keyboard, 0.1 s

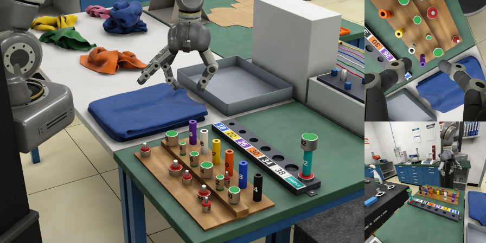R 3 629 1431, -4 100 0, -99 -4 14, 45, tips 0 -35 176, 30 124 157, 0 33 178, -30 124 157. Base. Camera 879, -1 46 89, 100 2 0

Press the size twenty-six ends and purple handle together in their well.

> d1 f19 s10
